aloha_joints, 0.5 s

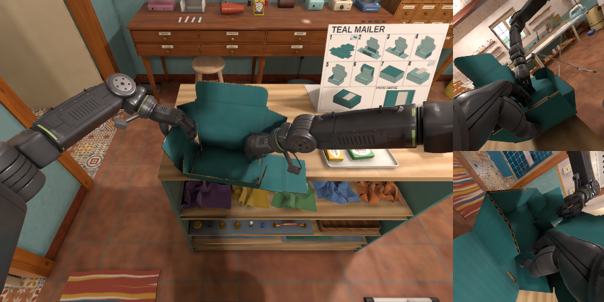R joints 95 38 -124 100 80 -15 -20, 540 -86 860, 36 -2 -93, 14 99 3, 0, tips 18 38 103, 17 47 105, 3 39 103, -10 36 99, -22 40 91. L joints 68 37 -72 66 127 -75 -76, 551 126 923, -12 -30 -95, 7 95 -31, 42, tips 14 -12 105, 18 -66 105, 4 -67 105, -11 -67 102, -24 -68 91. Torso joints 711. Base. Head 0 50. Camera 129 0 1377, 64 0 -77, 0 -100 0
[1.195, 0.645, -1.253, 1.145, 2.215, -1.302, -1.331, 0.52, 0.014, -0.012, 0.105, 0.018, -0.066, 0.105, 0.004, -0.067, 0.105, -0.011, -0.067, 0.102, -0.024, -0.068, 0.091, 1.665, 0.669, -2.172, 1.743, 1.393, -0.269, -0.353, 0.00, 0.018, 0.038, 0.103, 0.017, 0.047, 0.105, 0.003, 0.039, 0.103, -0.010, 0.036, 0.099, -0.022, 0.040, 0.091, 0.711, 0.000, 0.000, 0.000, -0.001, 0.872]

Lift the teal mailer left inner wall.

[1.307, 0.555, -1.436, 0.949, 2.366, -1.382, -1.343, 0.50, 0.013, -0.013, 0.105, 0.018, -0.066, 0.106, 0.004, -0.066, 0.106, -0.011, -0.067, 0.102, -0.024, -0.068, 0.091, 1.654, 0.661, -2.177, 1.732, 1.398, -0.265, -0.360, 0.00, 0.021, 0.075, 0.073, 0.016, 0.021, 0.090, 0.004, 0.030, 0.097, -0.010, 0.036, 0.099, -0.023, 0.039, 0.091, 0.709, 0.000, 0.000, 0.000, -0.002, 0.872]
